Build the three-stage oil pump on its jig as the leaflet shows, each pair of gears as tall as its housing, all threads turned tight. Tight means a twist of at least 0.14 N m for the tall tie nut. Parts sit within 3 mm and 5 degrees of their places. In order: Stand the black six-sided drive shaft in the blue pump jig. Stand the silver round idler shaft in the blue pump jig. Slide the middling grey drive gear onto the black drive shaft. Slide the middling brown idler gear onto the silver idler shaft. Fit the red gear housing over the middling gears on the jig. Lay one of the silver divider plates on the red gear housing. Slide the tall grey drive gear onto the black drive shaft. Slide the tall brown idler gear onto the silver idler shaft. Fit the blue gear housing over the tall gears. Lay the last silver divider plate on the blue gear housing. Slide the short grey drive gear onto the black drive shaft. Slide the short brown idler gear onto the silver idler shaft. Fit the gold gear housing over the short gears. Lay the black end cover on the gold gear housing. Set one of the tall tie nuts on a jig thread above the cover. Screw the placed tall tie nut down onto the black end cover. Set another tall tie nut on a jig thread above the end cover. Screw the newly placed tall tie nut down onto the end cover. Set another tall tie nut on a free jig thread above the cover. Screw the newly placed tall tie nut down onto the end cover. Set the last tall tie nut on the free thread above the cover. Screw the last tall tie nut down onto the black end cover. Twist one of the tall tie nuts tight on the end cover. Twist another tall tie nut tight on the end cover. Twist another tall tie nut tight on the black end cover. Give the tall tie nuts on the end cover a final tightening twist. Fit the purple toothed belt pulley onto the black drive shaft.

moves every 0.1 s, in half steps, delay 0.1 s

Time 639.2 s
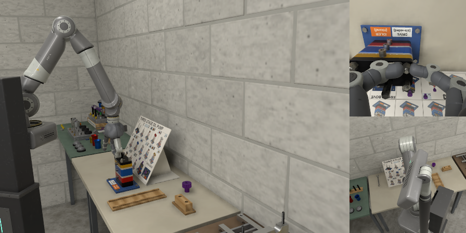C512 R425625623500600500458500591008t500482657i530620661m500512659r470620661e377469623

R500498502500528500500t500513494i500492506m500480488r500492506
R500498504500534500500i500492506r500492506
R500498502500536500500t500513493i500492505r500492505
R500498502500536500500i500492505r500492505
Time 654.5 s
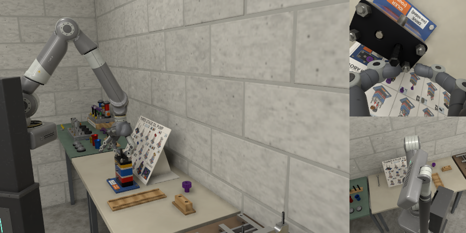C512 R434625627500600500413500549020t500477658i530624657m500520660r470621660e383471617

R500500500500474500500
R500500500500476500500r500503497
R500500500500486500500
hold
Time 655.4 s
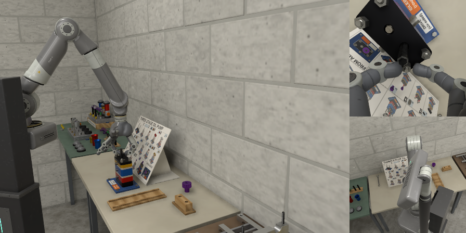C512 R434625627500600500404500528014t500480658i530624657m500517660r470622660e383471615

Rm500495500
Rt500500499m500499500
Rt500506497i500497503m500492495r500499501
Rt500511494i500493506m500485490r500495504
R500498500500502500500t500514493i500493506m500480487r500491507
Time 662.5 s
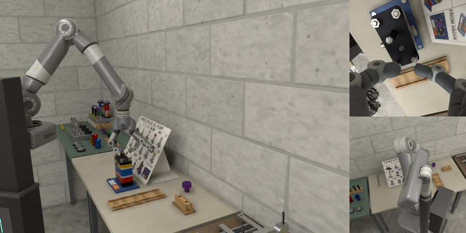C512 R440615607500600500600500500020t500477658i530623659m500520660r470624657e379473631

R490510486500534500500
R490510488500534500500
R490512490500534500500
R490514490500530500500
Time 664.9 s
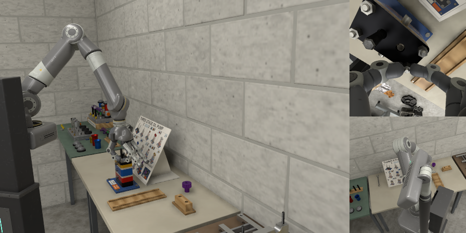C512 R436625602500600500589500454007t500482657i530617664m500513659r470621661e384478635

R502498498500530500500i500497502m500479487r500492506
R502498498500532500500t500513493i500499500r500492506
R502498498500534500500r500492505
R502498498500536500500r500493505
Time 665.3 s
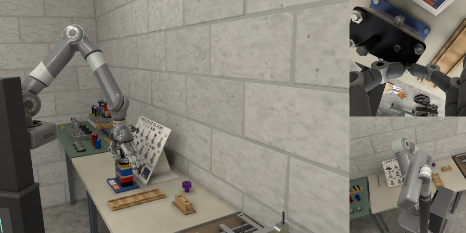C512 R436625602500600500578500437007t500482657i530605672m500513660r470611668e384479637

R502500500500534500500
R502500498500534500500i500505497r500496502
R500500498500526500500r500502499
Rr500502498
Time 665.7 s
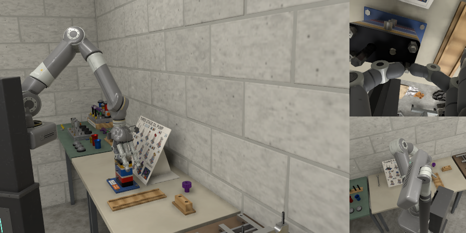C512 R436624602500600500559500419008t500482657i530603674m500513660r470604673e384481641

Rr500499500
hold
Rr500496502
Rt500506497m500489494r500499500
Rt500499500m500499500r500502499
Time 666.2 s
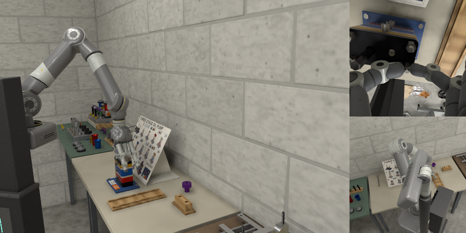C512 R436624602500600500555500416008t500482657i530607671m500513660r470602673e384481642

Rt500498500m500501500
Rt500497500m500503500
Rt500497500m500504500
Rt500494501i500506496m500508500r500507496
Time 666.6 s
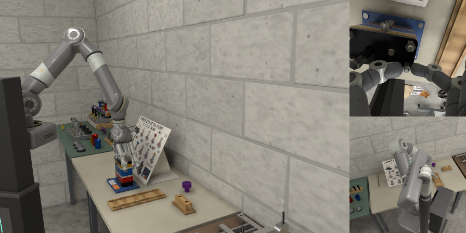C512 R436624602500600500555500416013t500479657i530607671m500515661r470605672e384481642

Ri500507495m500506500r500513491
Rt500497500m500503499r500512491
Rt500501500i500506496r500509493
Ri500505496r500508493
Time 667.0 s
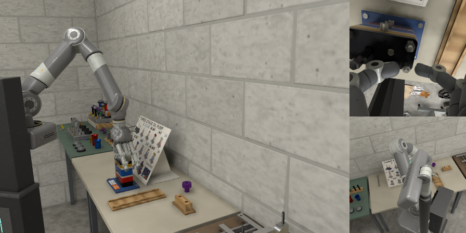C512 R436625602500600500555500416024t500475658i530612667m500521660r470617664e384482642

Ri500506495r500506495
Ri500508493
Ri500508493r500502498
hold
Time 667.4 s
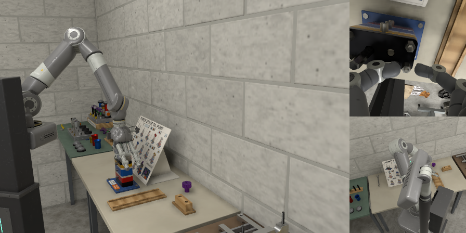C512 R436625602500600500555500416022t500476658i530620661m500521660r470624658e384482642

Rr500501499
R500488500
R498468500500502500500t500501500m500499500
R486458504500506500500i500499501m500498499r500499501
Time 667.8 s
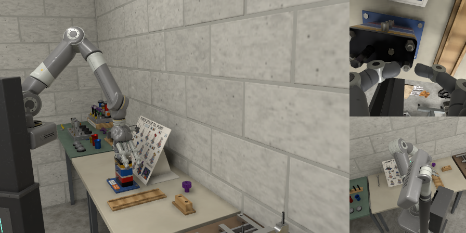C512 R436623602500600500554500416022t500476658i530624657m500521660r470625657e383481642

R470462506500510500500i500501500m500499500r500500501
R450474512500518500500
R430490519500526502500e446480520
R432504528498530502500
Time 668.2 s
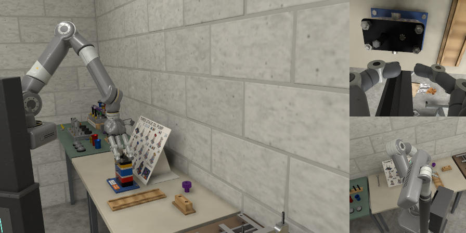C512 R428615604501600500545500410020t500477658i530625657m500520660r470625657e374475642

R452512540498530500500
R482514552500528500500
R514516558500526502500
R528518556500520502500
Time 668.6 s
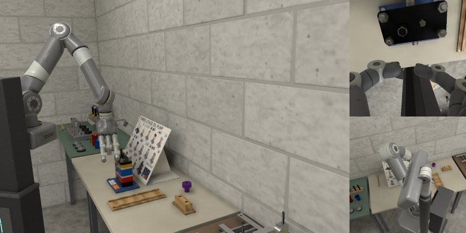C512 R419617612501600500526500403020t500477658i530624658m500520660r470624658e365475650

R530522546500512500500
R520524528502508500500
R510524510
R504518502
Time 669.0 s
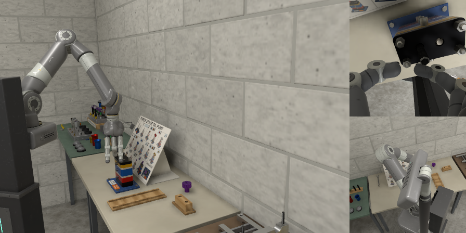C512 R425622622500600499514499401020t500477658i530624658m500520660r470624658e367482658

R500508500
hold
hold
hold
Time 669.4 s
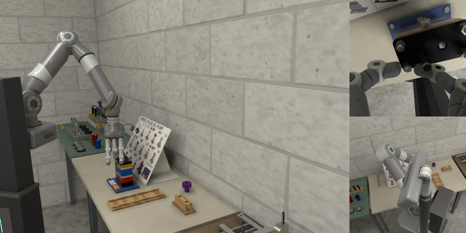C512 R425625622500600500514500401020t500477658i530624658m500520660r470624658e369483659

Rt500505500m500495500
hold
Rm500495500
Rt500504500m500495500
Rm500500501
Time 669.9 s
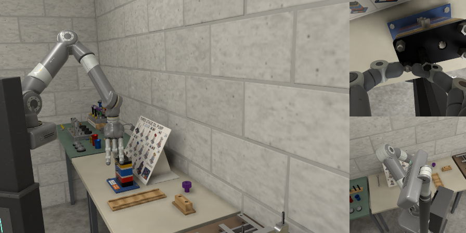C512 R425625622500600500514500401011t500482658i530624658m500515660r470624658e369483659

Rt500501498i500500499m500495497
Rt500506495i500497503m500487492r500497503
Rt500511493i500494505m500480487r500493506
R500498500500510500500t500511493i500492506m500480487r500490508
R500498498500522500500t500513493i500492506m500479488r500492507
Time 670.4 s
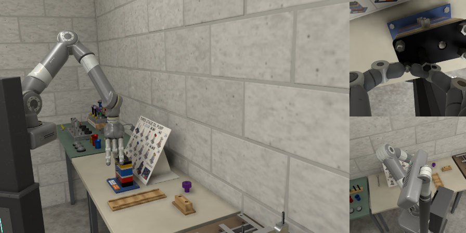C512 R425625622500600500514500401007t500483657i530620662m500513659r470621660e369483659

R500498498500530500500i500492506r500492506
R500498498500534500500i500492505r500493505
R500498498500534500500i500493505
R500498498500534500500
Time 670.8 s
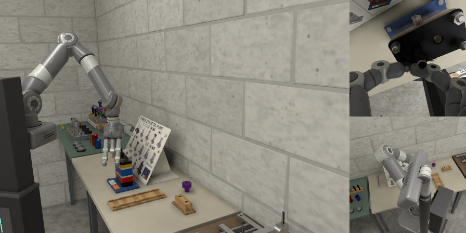C512 R425625622500600500493500400007t500483657i530610669m500513659r470609669e368486661

R498500498500534500500i500496502m500479487
R498500498500534500500i500501499
R500500498500524500500i500502499
R500500498500510500500i500498501
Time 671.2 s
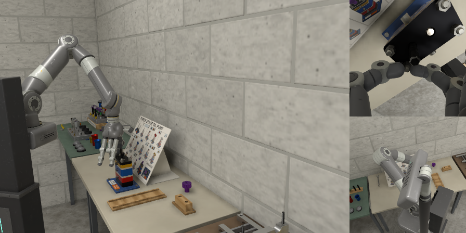C512 R425625622500600500467500405007t500483657i530604672m500513660r470606672e367488665

Ri500497502
Ri500499500
Rt500512493i500499500m500480487
Rt500506497m500490495r500501499
Rt500499500i500501500m500499500r500501500
Rt500498500i500501500m500501500r500501500
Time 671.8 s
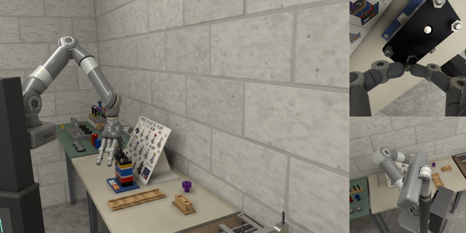C512 R425625622500600500464500407008t500482657i530603673m500513660r470605672e367489666

Rt500497500m500503500
Rt500497500m500504500
Rt500495500i500506496m500507500r500506496
Rt500495500i500511493r500508495
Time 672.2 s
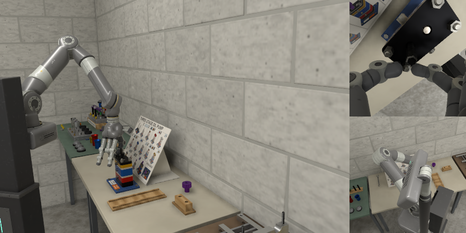C512 R425625622500600500463500407014t500479658i530604672m500516660r470605672e367489666

Rt500497500i500515489m500503500r500513490
Rt500499500i500513490m500501500r500508494
Rt500501500i500509493
Ri500506495r500512490
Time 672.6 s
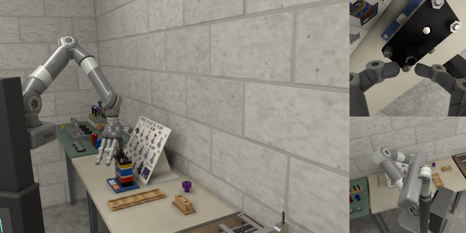C512 R425625622500600500463500407023t500475658i530617664m500521660r470612667e367489666

Rr500510492
hold
Rr500503497
hold
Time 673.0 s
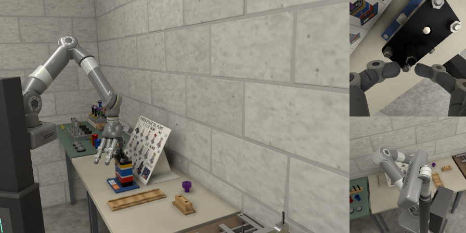C512 R425625622500600500463500407022t500476658i530624658m500521660r470623658e367489666

R502488498t500501500
R504472498m500499500
R508456494500496500500m500497499r500499501
R514444488500490500500m500499500r500501500
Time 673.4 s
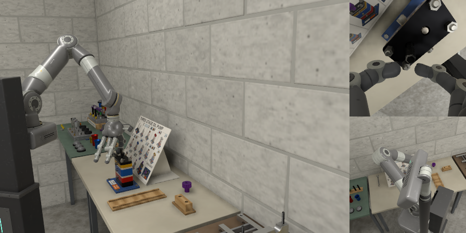C512 R426622622500600500463500407022t500477658i530624657m500521660r470625657e365487665

R526444480500484500500
R534452472500480500500
R542476466500478500500
R546504464500474500500
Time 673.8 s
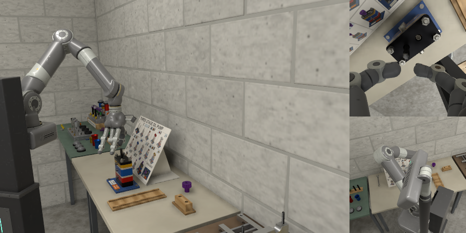C512 R430611618500600500472500404020t500477658i530624657m500520660r470625657e364481659

R548530462500474500500
R544546464500476500500
R534550472500480500500
R524546482500486498500
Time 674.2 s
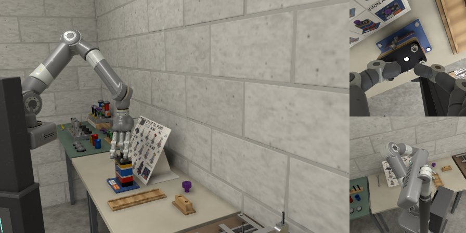C512 R441615609499600500494500400020t500477658i530624657m500520660r470624658e378484653

R514536490500492498500
R504526496
R500516498
hold
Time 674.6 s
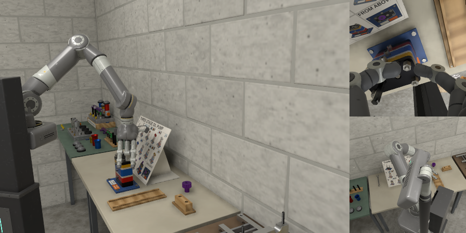C512 R444624606500600500501500400020t500477658i530624657m500520660r470624658e386489651

hold
hold
R500500500500492500500
R500500500500484500500t500504500m500496500
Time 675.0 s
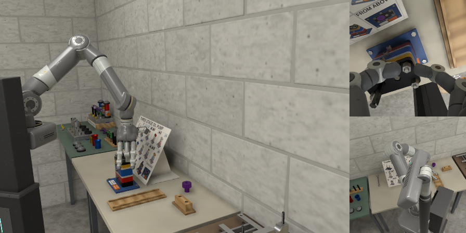C512 R444624606500600500501500400020t500477658i530624657m500520660r470624658e386490651

R500500500m500495500
R500500500500496500500t500504500m500495500
Rt500504500m500495500
Rt500499500m500495500
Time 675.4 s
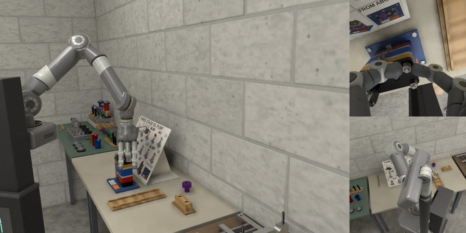C512 R444625606500600500509500400013t500480658i530624657m500516660r470624658e386489650

Rt500501499m500497498
Rt500506496i500497502m500489493r500497502
Rt500512493i500493506m500482488r500494505
R500500500500504500500t500513493i500493506m500480487r500491507
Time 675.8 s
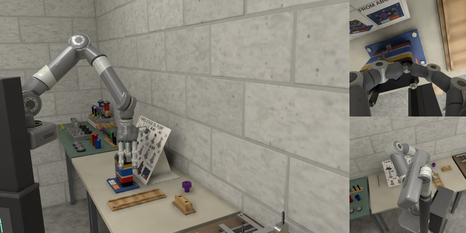C512 R444625606500600500509500400009t500481657i530623658m500513660r470623659e386489650

R500498500500516500500t500513494i500492506m500479488r500493505
R500498498500530500500i500492506r500495503
R498498498500534500500i500492506m500479487r500499501
R498500498500536500500t500513493i500492505r500501499
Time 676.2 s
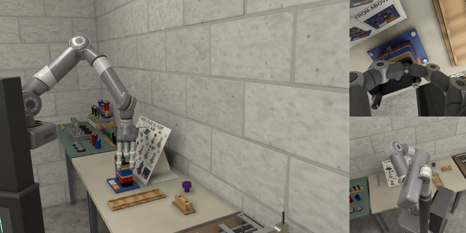C512 R444624606500600500493500400007t500482657i530613667m500512660r470606671e386490652

R498500498500538500500i500492505
R498500498500536500500
R498500498500536500500i500494503
R498500500500534500500
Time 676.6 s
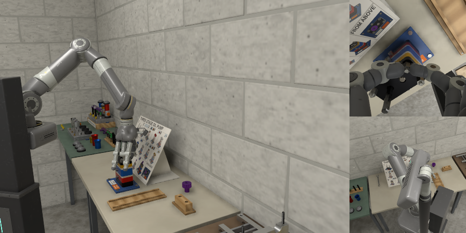C512 R444624606500600500466500406007t500482657i530604672m500513660r470603673e385493656

R498502500500522500500
Ri500496502m500478485r500505497
hold
Ri500496502
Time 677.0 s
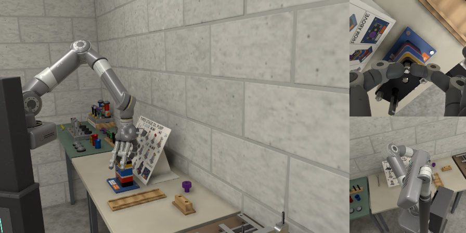C512 R445624606500600500454500411008t500482657i530599675m500513661r470604673e385495658

R500500500
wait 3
Rt500511494i500499500m500480487
Rt500505498m500491495
Rt500499500i500501500m500501500
Rt500498500i500501500m500502500
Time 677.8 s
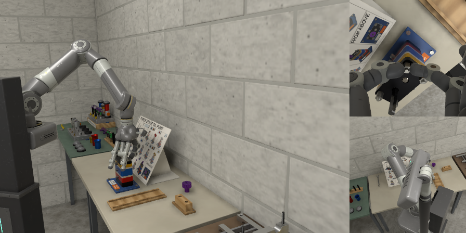C512 R445624606500600500455500411008t500482657i530595676m500513661r470607671e385495658

Rt500496500m500503500
Rt500496500m500503500
Rt500493500i500512494m500508499r500507495
Rt500495501i500517490m500506499
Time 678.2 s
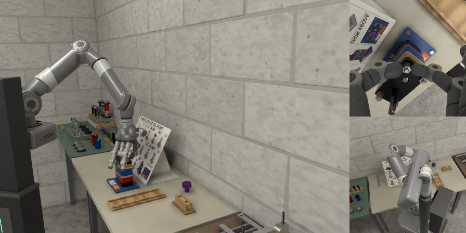C512 R445624606500600500454500411014t500479657i530596676m500516661r470607671e385495658

Rt500499501i500515491r500513490
Ri500511492m500501500r500510492
Ri500510492r500509493
Ri500505496r500506495
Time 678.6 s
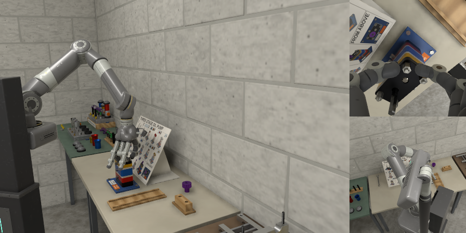C512 R445624606500600500454500411023t500476658i530615665m500522660r470618663e385495658

Ri500506495
hold
Ri500505496
Rt500497500i500505496m500502500r500501499
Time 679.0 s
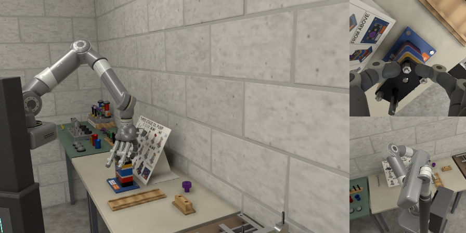C512 R445624606500600500454500411023t500476658i530619662m500522660r470624658e385495658

R504492492500496500500t500489500i500505496m500510500
R510484482498492500500t500497500m500502500
R524488468498486498500t500492500m500508500
R538498454498480496500t500490504m500510504
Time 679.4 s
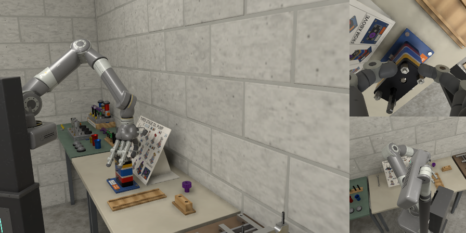C512 R446622604500600499457500410034t500470658i530624658m500528660r470625657e386494657

R552512440498476494500
R560520432500472494500
R564524438500468494500t500497502
R568524450498468492500
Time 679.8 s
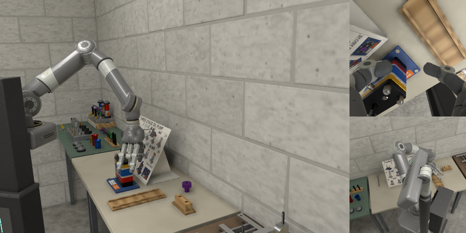C512 R456624592504600499475500403052t500462662i530625657m500537664r470625657e396496647

R574526469498468490500
R580526489500468490500t500500499
R584526499500468492500t500500499
R588524507500468492500
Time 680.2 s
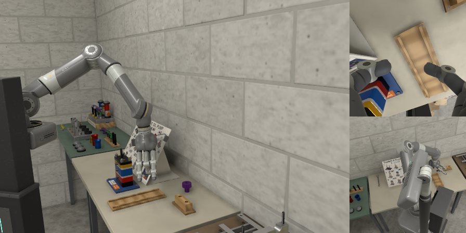C512 R471629584509600500497500400054t500460663i530625657m500537664r470625657e407503636

R588526511502466490500
R586526511502466490500
R586524509502468492500
R586524511502468492500
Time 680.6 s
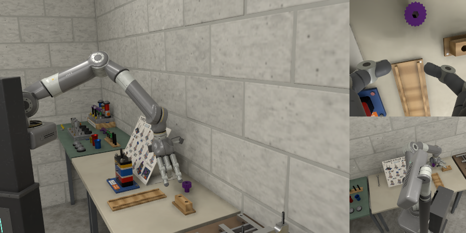C512 R493636586514599504526500403054t500460662i530625657m500537664r470625657e415512628

R582524511504470492500
R570522509504474492500
R544514506502484494500
hold
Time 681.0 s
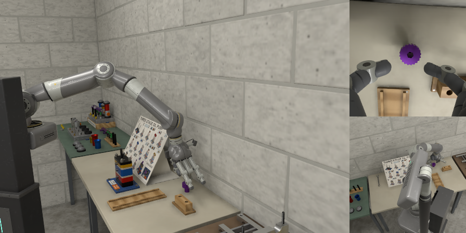C512 R510641587516598509547500412054t500460662i530625657m500537664r470625657e422524619

R502498504
hold
hold
R500506502500492498500
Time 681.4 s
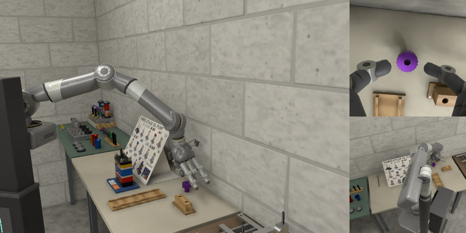C512 R512642588518598510549500413054t500460662i530625657m500537664r470625657e422526618

R500510502500480498500
R500516498500476500500
R502520498500476500500
R500526500500478500500
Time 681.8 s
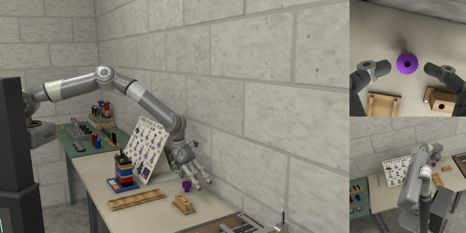C512 R513644588517598512559500420054t500460662i530625657m500537664r470625657e423527615

R500528502500484500500e508526492
R500530500500492500500
R500530500500496500500
R498520500
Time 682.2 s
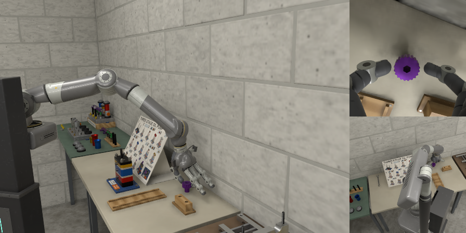C512 R513650588515598514569500428054t500460662i530625657m500537664r470625657e425532613

R500506500
R500500500
Rt500507496m500493496
Rt500512496m500488496
